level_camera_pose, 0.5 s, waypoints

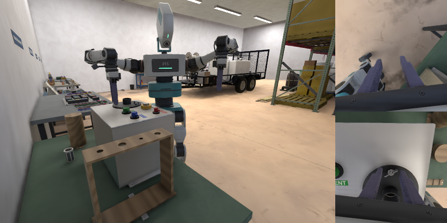R -311 191 888, 0 100 0, -47 0 88, 45. L 308 133 941, 0 100 0, -22 0 -98, 47. Base. Camera 522, 0 28 96, 100 2 0
R422548472500600500453500588045 L577533485500600500478500402047 B500500500

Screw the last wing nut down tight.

R422548472500600500400500506045
